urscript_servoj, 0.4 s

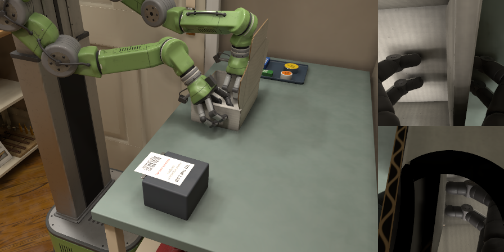R joints -26 -33 58 72 -3 -70 -37, 540 -63 28, 69 -3 -72, 4 100 0, 20, tips 18 -23 129, 18 13 126, -18 13 126, -18 -20 129. L joints -6 -8 63 43 41 -119 -49, 516 145 0, 0 -2 -100, 10 100 -2, 50, tips 18 33 131, 18 -33 130, -18 -33 130, -18 32 131. Torso joints 749. Base. Camera 775 -932 597, -31 77 -55, 93 38 0
servoj([-0.4569, -0.5694, 1.0156, 1.2480, -0.0582, -1.2144, -0.6482]) # right
rq_move(214) # right
set_thumb([0.018, -0.023, 0.129]) # right
set_index([0.018, 0.013, 0.126]) # right
set_middle([-0.018, 0.013, 0.126]) # right
set_ring([-0.018, -0.020, 0.129]) # right
servoj([-0.1072, -0.1480, 1.0912, 0.7460, 0.7233, -2.0775, -0.8549]) # left
rq_move(154) # left
set_thumb([0.018, 0.033, 0.131]) # left
set_index([0.018, -0.033, 0.130]) # left
set_middle([-0.018, -0.033, 0.130]) # left
set_ring([-0.018, 0.032, 0.131]) # left
set_torso([0.749])
set_base([0.000, 0.000, 0.0000])

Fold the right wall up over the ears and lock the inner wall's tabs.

servoj([-0.4336, -0.5576, 1.0159, 1.2393, -0.0297, -1.1980, -0.7063]) # right
rq_move(217) # right
set_thumb([0.018, -0.022, 0.129]) # right
set_middle([-0.018, 0.012, 0.126]) # right
set_ring([-0.018, -0.019, 0.129]) # right
servoj([-0.1149, -0.1429, 1.0580, 0.7468, 0.6813, -2.0428, -0.8632]) # left
rq_move(148) # left
set_thumb([0.018, 0.032, 0.131]) # left
set_index([0.018, -0.035, 0.135]) # left
set_middle([-0.018, -0.032, 0.132]) # left
set_base([0.000, 0.000, 0.0003])
